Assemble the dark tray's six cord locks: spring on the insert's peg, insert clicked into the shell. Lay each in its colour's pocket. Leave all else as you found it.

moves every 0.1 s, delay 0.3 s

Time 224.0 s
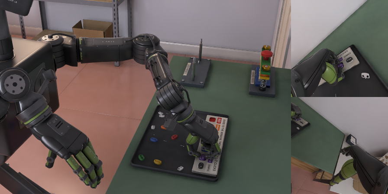C531 R461643420500600500594500466096t515488623i521606624m504606625r487607622l472604602e385627384 L543693491502600499403502523004t518467606i519441608m506456566r490459559l478460554e500641573

Li500503499
Li500501499
Lt500501500i500499500
Lt500503500i500498500
hold
Lt500501500i500498500m500500502r500500501l500500501
Li500498500m500501504r500500502l500500502
Lm500500505l500500503
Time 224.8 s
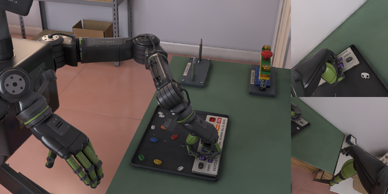C531 R461643420500600500594500466096t515488623i521606624m504606625r487607622l472604602e385627384 L543693491502600499403502523007t518470606i518439608m506456566r490459559l478460554e500640573

Lm500500505r500500502l500500502
Lm500500504r500500502l500500502
Lr500500502
Lr500500502
Lr500500502l501500501
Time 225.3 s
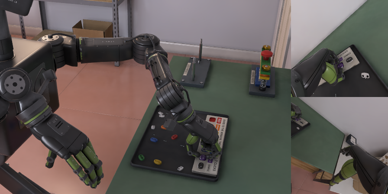C531 R461643420500600500594500466096t515488623i521606624m504606625r487607622l472604602e385627384 L543693491502600499403502523008t518469606i518437608m506456572r490459562l478460556e500640573

L500497501r500500502
L500494501
L499491501t500501500i499499500r500501501l500501501
L496491505500504500500t500502500i499498500
L491492510500510500500r500501501e498495519
Re498496500 L484492519499518500500l501500501e494494534
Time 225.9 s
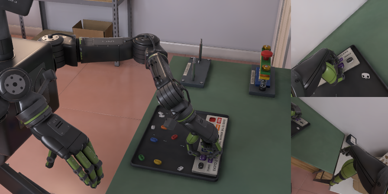C531 R461643420500600500594500466096t515488623i521606624m504606625r487607622l472604602e385627384 L543691491502600499403502523007t518469606i518437608m506457574r490459565l478460558e500640573

L477491527499526500500
L473493532500531500500
L473491532500533500500
L473495532500533501500
L473498531500533501500
